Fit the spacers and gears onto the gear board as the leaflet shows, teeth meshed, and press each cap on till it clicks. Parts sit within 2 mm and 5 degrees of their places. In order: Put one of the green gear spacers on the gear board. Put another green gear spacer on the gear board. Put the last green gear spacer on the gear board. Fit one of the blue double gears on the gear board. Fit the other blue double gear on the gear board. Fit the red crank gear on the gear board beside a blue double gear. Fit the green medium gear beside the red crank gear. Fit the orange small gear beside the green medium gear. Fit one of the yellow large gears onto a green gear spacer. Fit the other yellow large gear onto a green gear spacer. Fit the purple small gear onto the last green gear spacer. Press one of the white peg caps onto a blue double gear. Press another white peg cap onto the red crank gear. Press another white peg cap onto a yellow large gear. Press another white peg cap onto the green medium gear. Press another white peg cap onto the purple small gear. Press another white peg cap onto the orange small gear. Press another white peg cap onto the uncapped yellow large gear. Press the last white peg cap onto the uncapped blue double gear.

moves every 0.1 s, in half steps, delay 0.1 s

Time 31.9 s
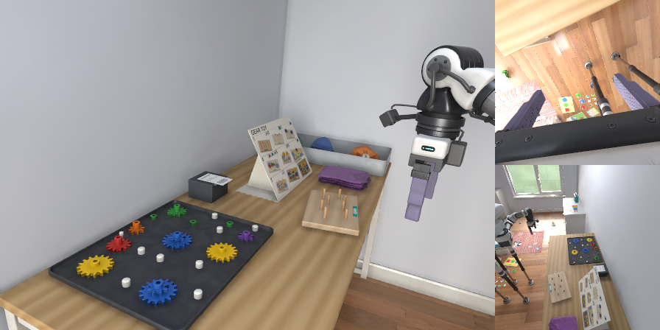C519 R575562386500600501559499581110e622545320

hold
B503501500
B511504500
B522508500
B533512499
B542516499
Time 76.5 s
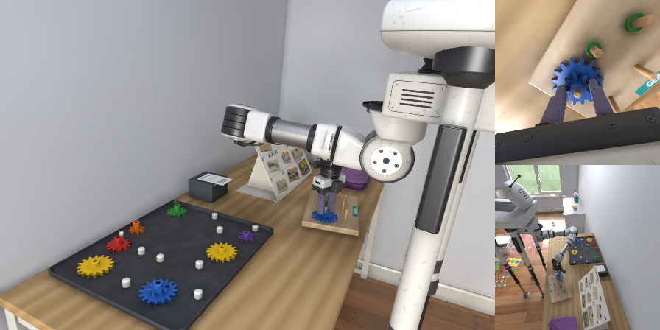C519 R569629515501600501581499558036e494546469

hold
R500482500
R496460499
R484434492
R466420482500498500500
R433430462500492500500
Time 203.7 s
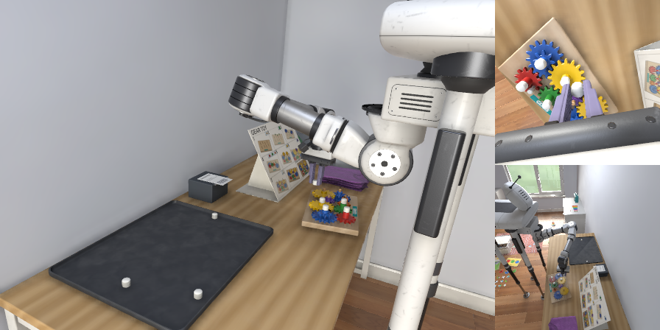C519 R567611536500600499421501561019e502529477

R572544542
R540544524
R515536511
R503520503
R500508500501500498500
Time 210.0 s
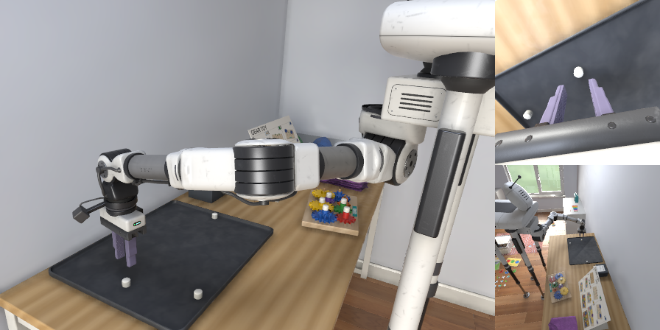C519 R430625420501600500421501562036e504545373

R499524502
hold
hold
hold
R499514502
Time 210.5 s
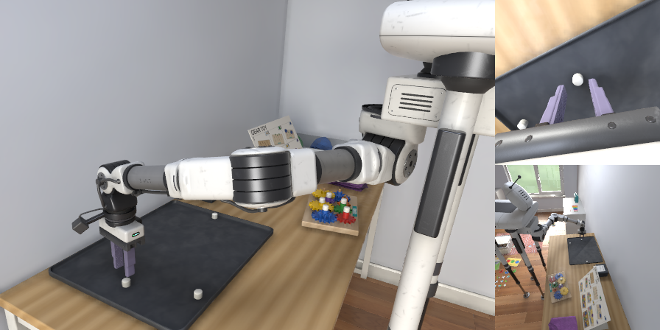C519 R430628420500600500421500562036e504547373

R499528502
R500534500
R500532500
R502530501
R502524501
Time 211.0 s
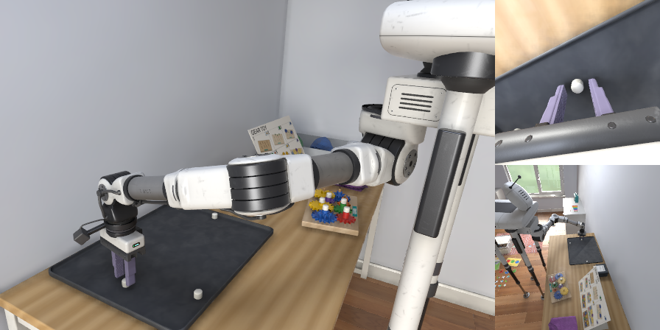C519 R430636420500600500421500562036e503551374

R500512500
hold
hold
R500500500500500500464
hold
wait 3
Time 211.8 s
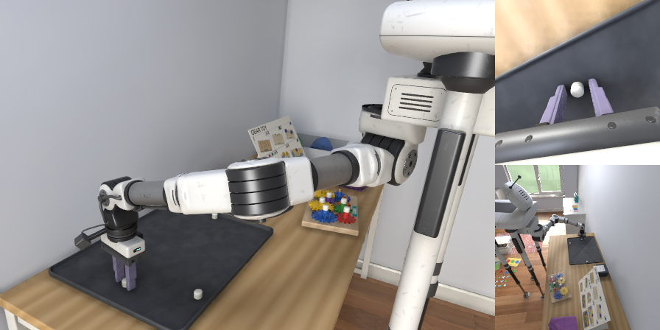C519 R430638420500600500421500562024e503552374

hold
hold
hold
R500490500
R500470500
R500456500
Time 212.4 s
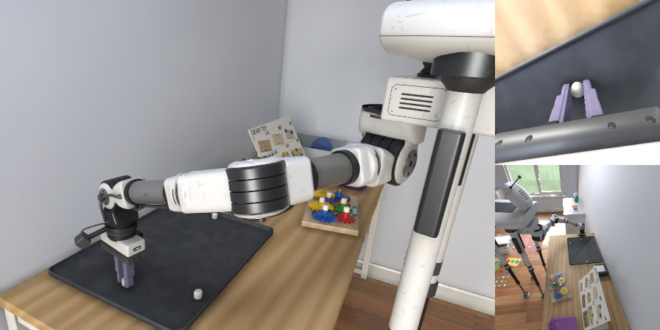C519 R430635420500600500421500562019e503550373

R500454500
R500466500
hold
R500496500
hold
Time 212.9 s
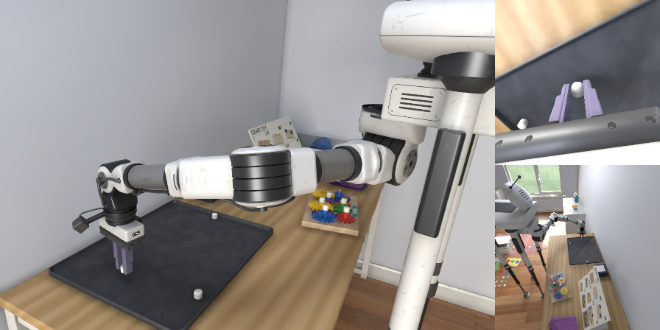C519 R430627420500600500421500562019e504547373

R500500500
R500492500
R502474501
R512450508
R527428520
R552428539
R579444559
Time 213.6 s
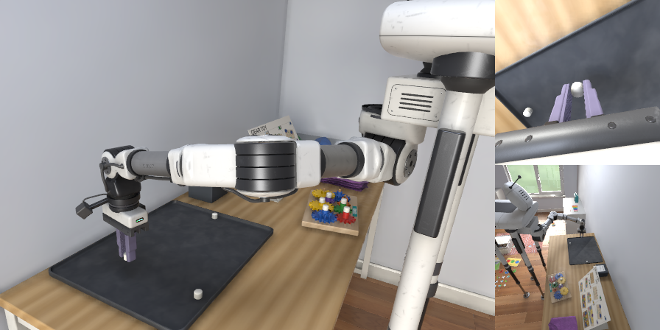C519 R434615423499600500421500562019e507538371

R598466573
R606486578
R608498581
R608502581
R608502581
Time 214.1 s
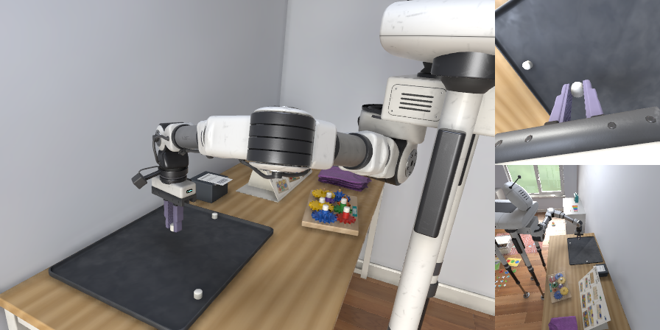C519 R461609443499600499421500562019e510530370

R608500581
R608500581
R608502581
R607502583
R608500581
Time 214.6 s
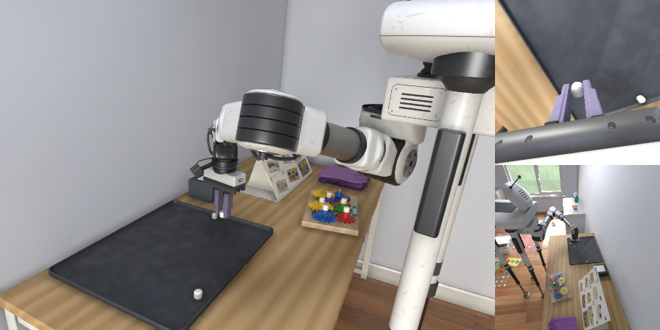C519 R490609465500600500421500561019e503525381

R606500580
R606500580
R606500580
R606500580
R606500580e465512628
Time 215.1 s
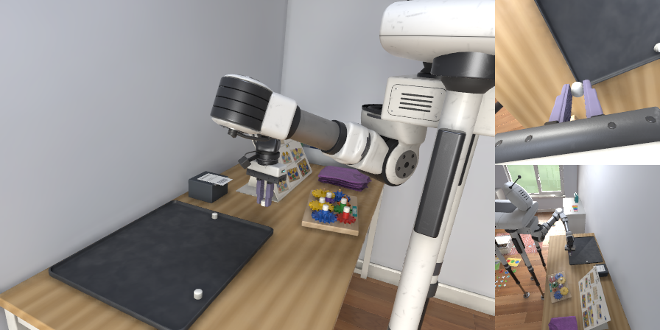C519 R519609487500600500421500562019e492523408

R606500580e468538633
R604500580e480538639
R604500580e502514649
R606500580e519504650
R608500581
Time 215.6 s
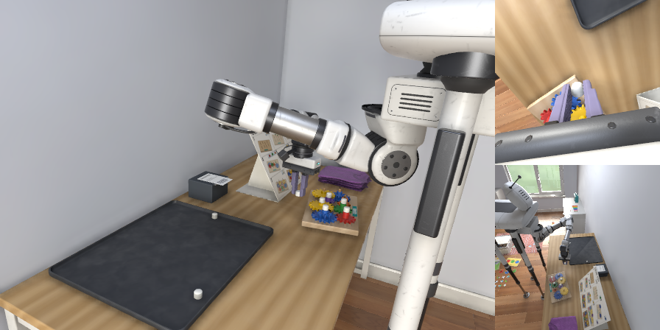C519 R548609508500600499421501562019e490529448

R606500580
R606500580
R606502580
R606508580503500499500
R595520575
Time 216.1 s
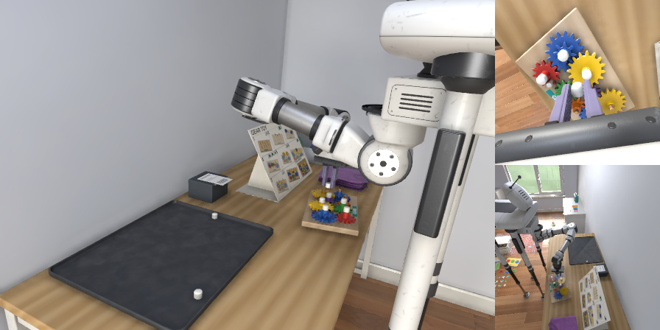C519 R577610530501600499421501561019e506531484

R577536560
R552544541
R525542521
R506530508
R499514502
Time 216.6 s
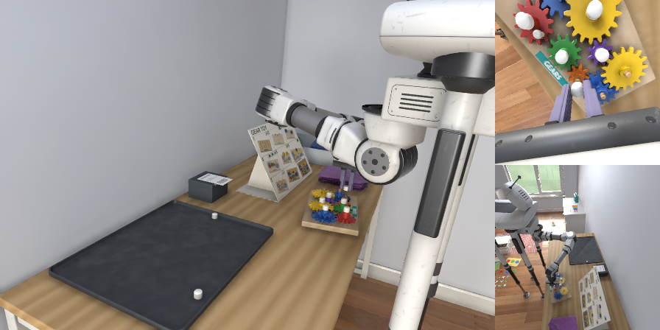C519 R593619541501600500421501561019e517538497

hold
hold
R498508499
R498516499
R500520500
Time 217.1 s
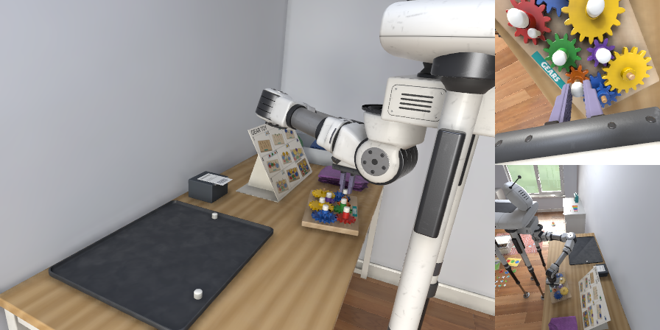C519 R593622542501600500421501561019e517539497

R500518500
R500516500
R500516500
R500516500
R500516500
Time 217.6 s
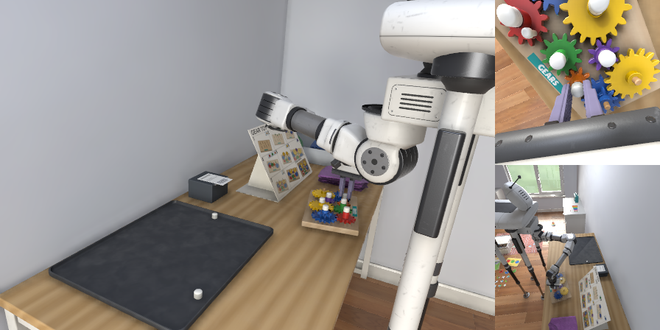C519 R593625541501600500421501561019e517541497

hold
R498516499
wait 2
R498504499
R498498499
R498496499
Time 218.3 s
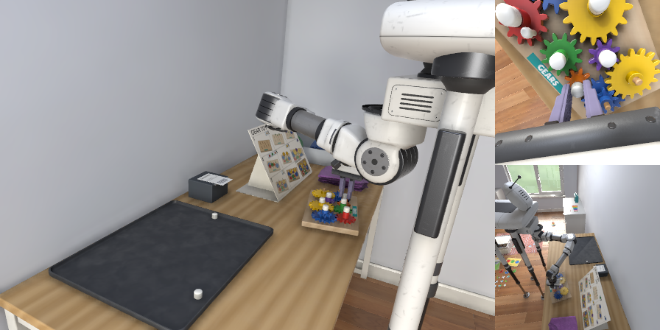C519 R593626541501600500421501561019e517541497

hold
hold
R498496499500500500517
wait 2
R500496500
hold
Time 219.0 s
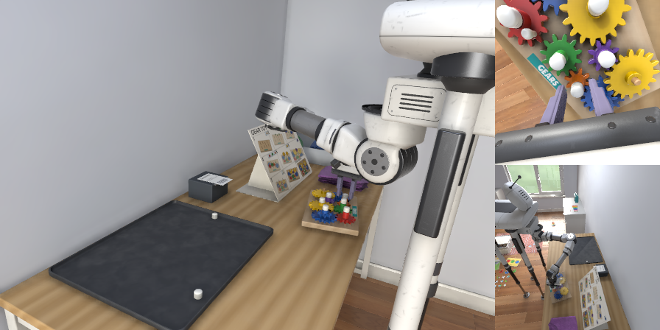C519 R593625541501600500421501561036e517541497

hold
hold
hold
R500482500
R496462499
R475442494
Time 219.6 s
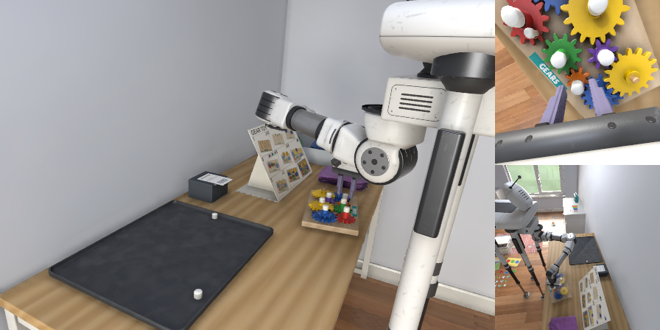C519 R592621541501600500421501561036e516538496

R449434487
R416446480
R389466473497498501500
R376484468497496501500
R376496466
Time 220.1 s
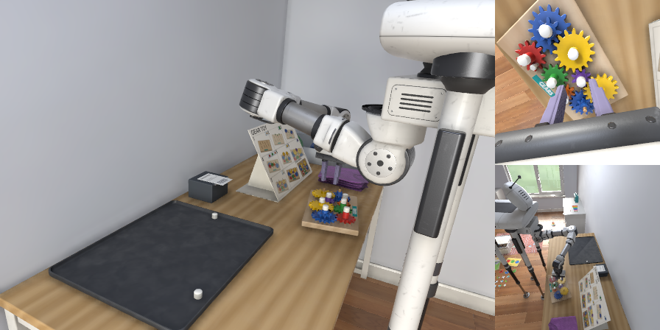C519 R568609536501600500420501560036e502531477

R374500468500498500500
R374500468500498500500
R374502468499496502500
R374502468
R373500470
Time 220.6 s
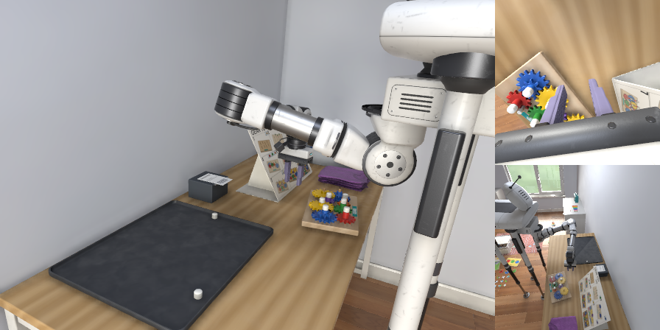C519 R534609527501600500419500559036e490531450

R373500470500498500500
R374500468500496500500
R374500468
R374502468499498502500
R376506468499498502500
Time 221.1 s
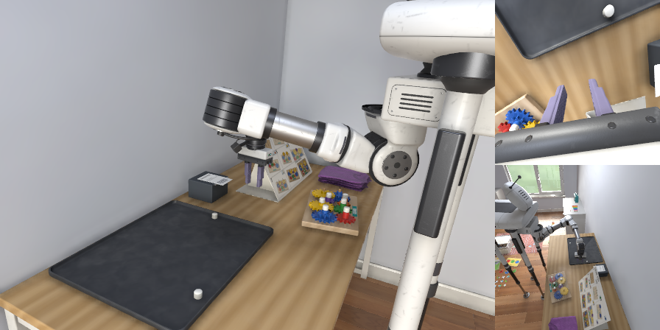C519 R499609518501600500418500557036e487533430

R381522470499496502500
R393542474
R422564482
R451574490
R479562495
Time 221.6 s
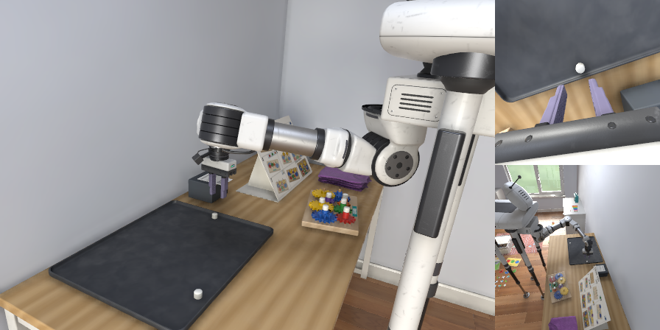C519 R475622512500600500417500555036e485542425

R494542500
R500520500
R500508500
hold
hold
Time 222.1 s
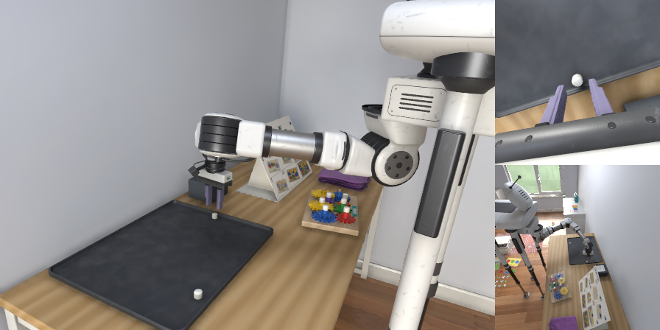C519 R474628512500600500417500555036e485545425

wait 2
R502512501500496500500
R503526499500492500500
R501534498
R499534497500496500500
R501530498
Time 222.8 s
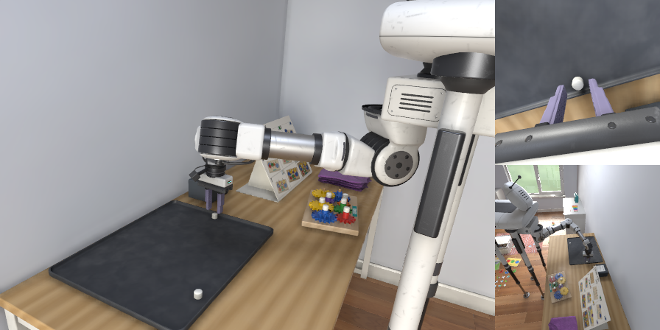C519 R474633512500600500415500552036e485548426

R502522501
R500512500
hold
hold
R500500500500500500464
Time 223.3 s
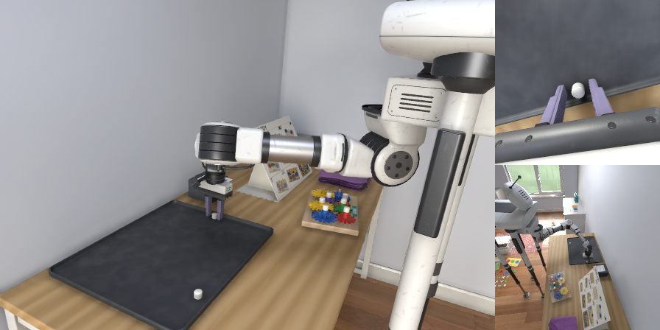C519 R474637512500600500414500551036e484550426

hold
hold
hold
hold
hold
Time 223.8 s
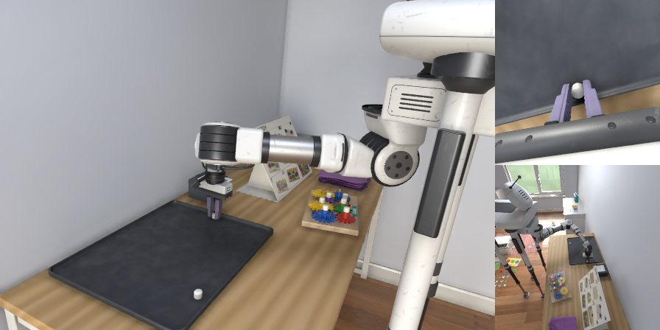C519 R474637512500600500414500551019e485550426

R500498500
R500480500
R500460500
R500454500
R500458500
R500476500
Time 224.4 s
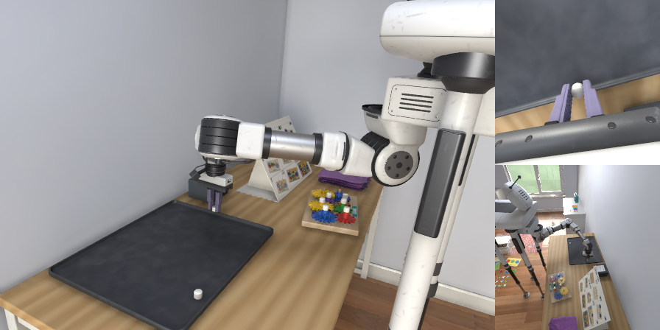C519 R474629512500600500414500551019e485545425

hold
R500500500
hold
R500498500
R502482501
R506464502
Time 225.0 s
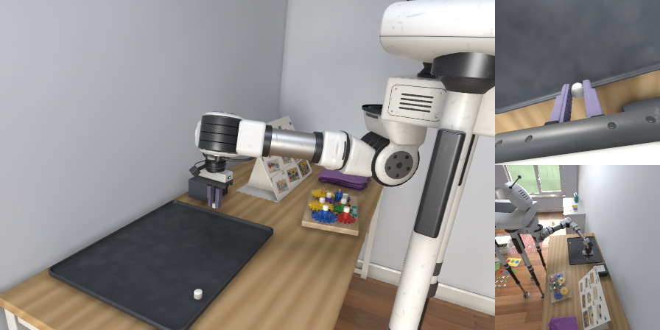C519 R474626512500600500414500551019e485543425

R518442508
R538428517
R572434531
R598452542
R612476551
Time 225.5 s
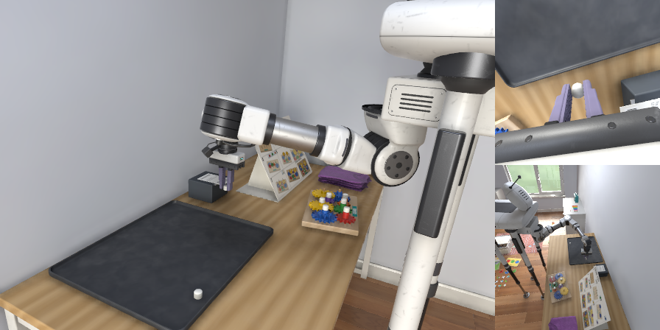C519 R489610518500600500414500551019e486534429

R617492553
R617498553
R618500551
R618500551
R619500553501500498500
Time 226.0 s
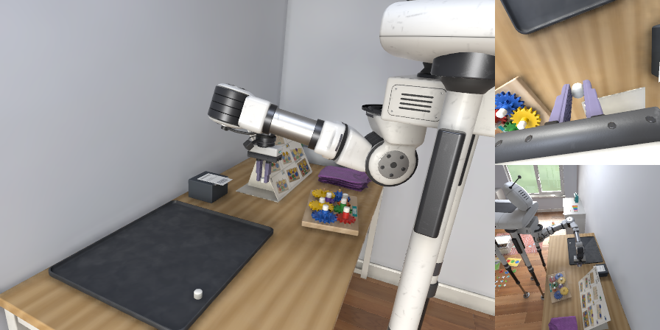C519 R521609532500600500414500551019e489532449

R617500553
R617500553
R617500553
R617502553
R618506551
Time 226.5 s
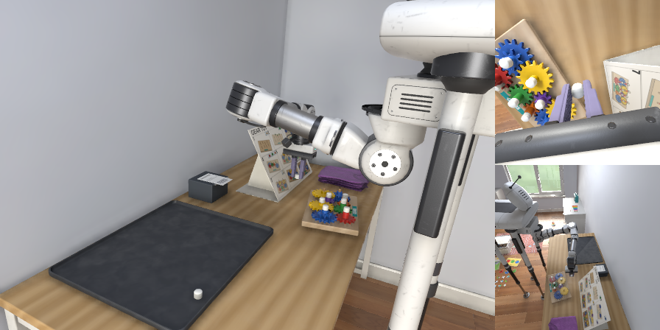C519 R553609546500600499414501551019e500532475

R612514549
R593530542
R571544533
R542544519
R516536508
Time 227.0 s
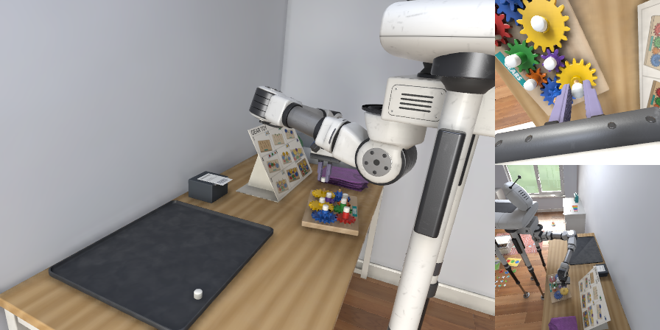C519 R576618556500600499414501551019e513538493

R503520503
hold
hold
hold
R499506497
R499514497
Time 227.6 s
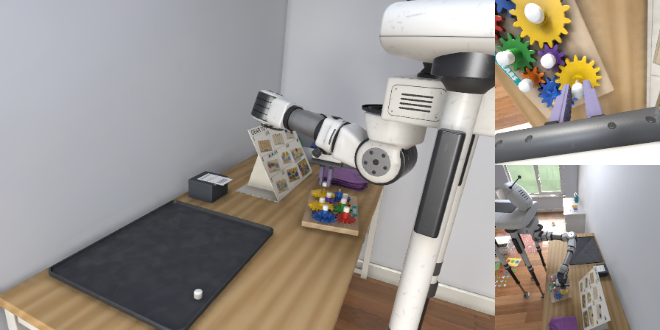C519 R576621556501600500414501551019e514540494

R498518499
R499518502
R500518500
R501518498
R500516500
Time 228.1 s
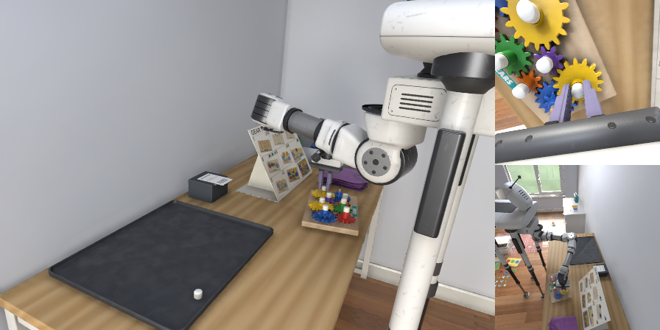C519 R576625556501600500414501551019e514542494

R500516500500500500500
hold
R498516499500500500500
hold
hold
R499506497
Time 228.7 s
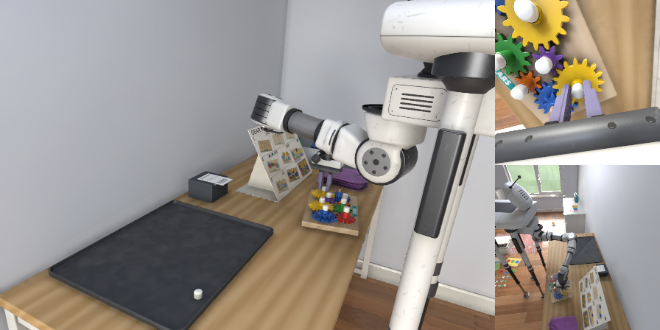C519 R576626556501600501414500551019e514542494

R499498497
R501496498
hold
hold
R499496497498500499517
hold
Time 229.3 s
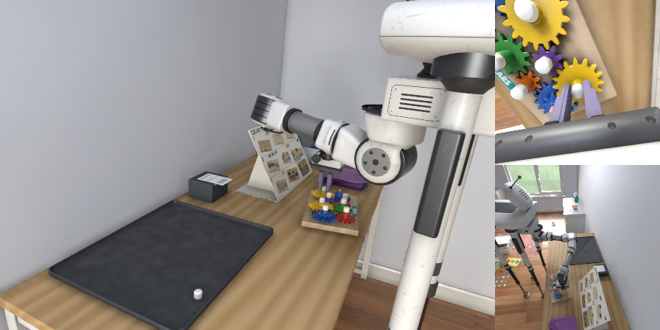C519 R576626556501600501414500551019e514542494

R501496498500500500500
R500496500
hold
hold
hold
hold
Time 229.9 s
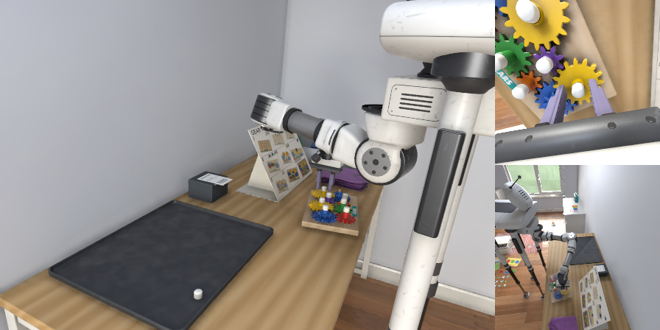C519 R576625556501600501414500551036e513542494

R500482500
R498460495
R481438476500502500500
R461430453500506500500
R439448424498512499500
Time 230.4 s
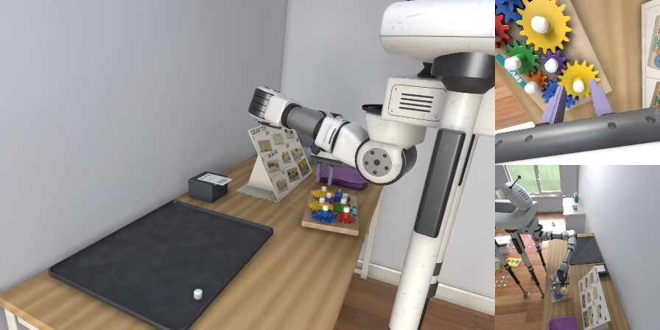C519 R572613551501600501415500553036e509534488

R423472404498518499500
R416488393500520500500
R415496391500520500500
R415500389498520499500
R415502391498520499500
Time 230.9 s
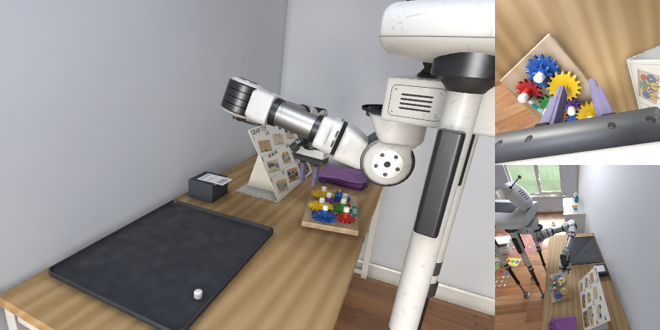C519 R550609523501600501426500567036e492529455

R415502391497518501500
R415502389497518501500
R418502388498518499500
R420502388498520499500
R420500388498520499500
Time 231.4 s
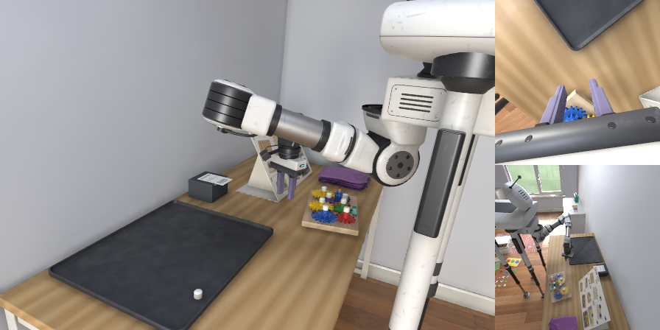C519 R527609493501600501439500579036e489528413

R420500386498518499500
R422502387498518499500
R424502388500518500500
R425500386499518502500
R425500384497518501500
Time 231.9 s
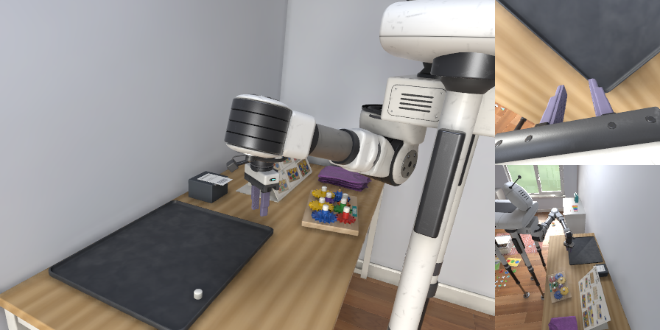C519 R505609463501600501453500588036e507529374

R425500384497520501500
R425500386500520500500
R425500384500518500500
R427504384497518501500
R430520390497522501500
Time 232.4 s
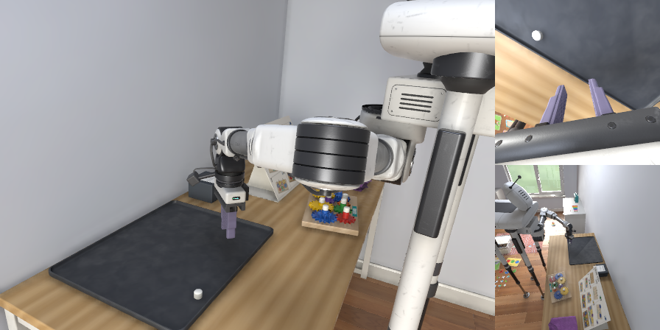C519 R485609431501600500469500595036e529532354

R435540400499522502500
R452562424e519546481
R467576453500504500500
R484566480
R494546494
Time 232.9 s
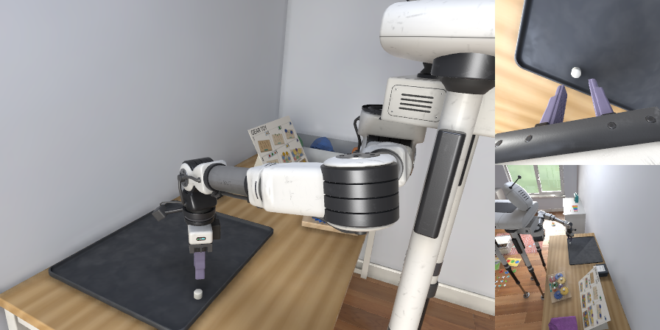C519 R474625413501600501479500598036e534543349

R498522499
hold
hold
R500500500
R500502500
R500514500
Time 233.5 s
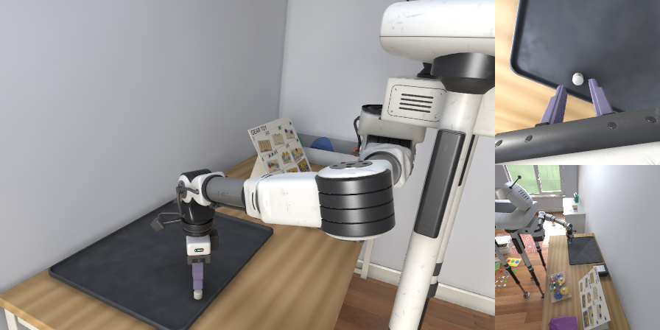C519 R474628413500600500479500598036e533544349

R497528501
R497534501
R499534502
R500530500
R500524500
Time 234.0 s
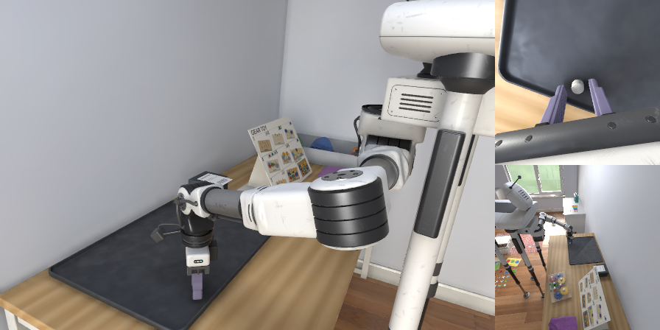C519 R473636413500600500479500598036e531549349

R500512500
R500504500
hold
R500500500500500500464
hold
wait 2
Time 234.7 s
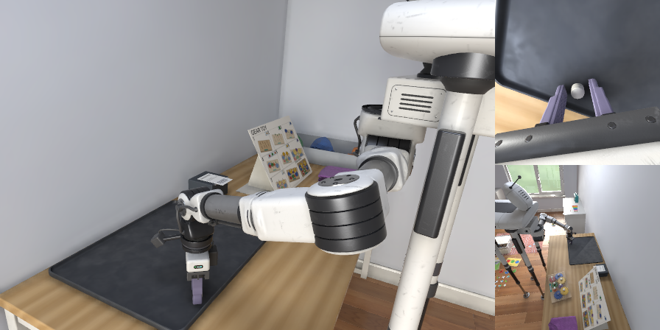C519 R473638413500600500479500598024e531549350

hold
hold
R500488500
R500468500
R500456500
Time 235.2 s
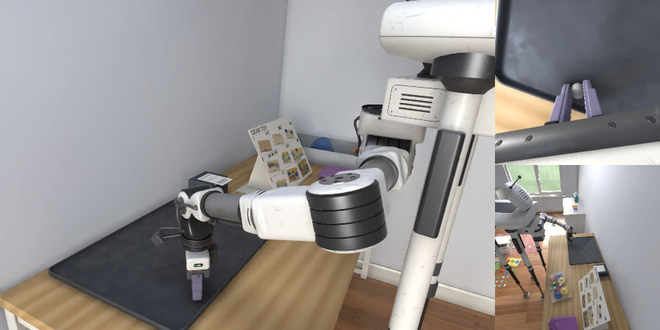C519 R473635413500600500479500598019e532548349

R500456500
R500468500
R500484500
hold
hold
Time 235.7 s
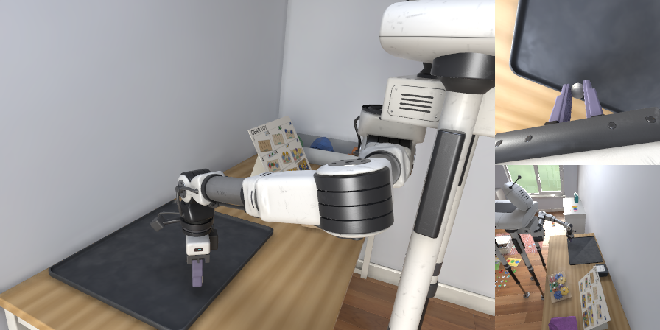C519 R473628413500600500479500598019e533543349

R502484501
R502462505
R510438520
R523426539
R539436570
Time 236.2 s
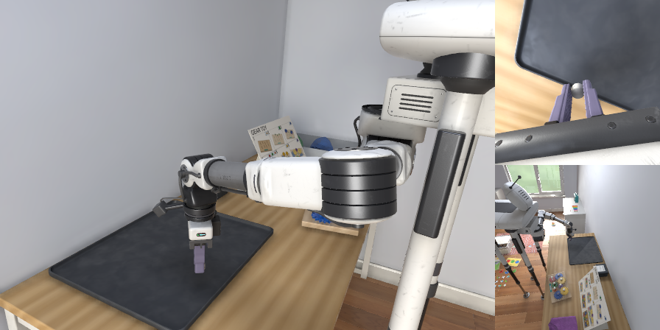C519 R476616418500600500479500598019e533537350

R554454596
R562476610
R565494613500500500500
R568500612
R570500610
